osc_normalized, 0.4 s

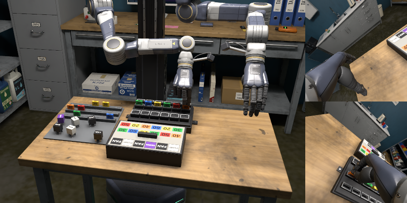R 375 243 967, 2 2 -100, 100 1 2, 0, tips 16 49 121, 23 49 125, 6 49 123, -10 41 58, -22 41 52. L 547 455 1071, 0 -1 -100, -100 -1 0, 96, tips 15 12 123, 21 -106 124, 4 -106 125, -13 -107 122, -28 -104 102. Base. Camera 1526 316 1566, -87 -16 -46, -19 98 0

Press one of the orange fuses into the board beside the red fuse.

[-0.001, -0.004, 0.002, 0.000, 0.000, 0.000, 1.00, 0.004, 0.010, -0.009, -0.005, -0.013, -0.009, 0.004, -0.011, -0.009, 0.004, 0.009, -0.014, -0.003, 0.001, -0.008, 0.000, 0.000, 0.000, 0.000, 0.000, 0.000, -1.00, 0.000, 0.000, 0.000, 0.000, 0.000, 0.000, 0.000, 0.000, 0.000, 0.000, 0.000, 0.000, 0.000, 0.000, 0.000, 0.000, 0.000, 0.000]
